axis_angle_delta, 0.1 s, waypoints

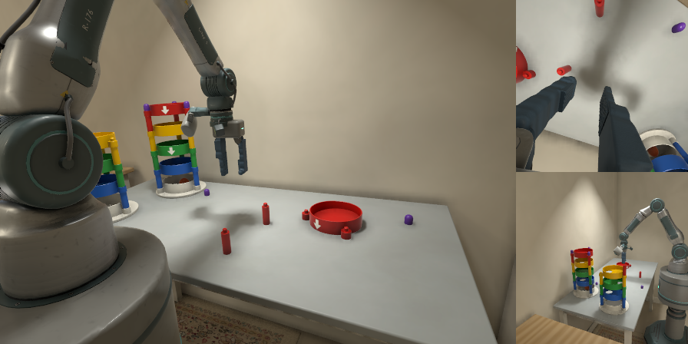R 505 -15 170, 0 1 -100, -15 99 1, 42. Base. Camera -181 -462 397, 86 43 -28, 43 -90 -6

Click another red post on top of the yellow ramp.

position: 2.5 -8.0 -5.8; rotation: -0.14 -0.06 0.99 5.3
base: 0.0 0.1 0.0
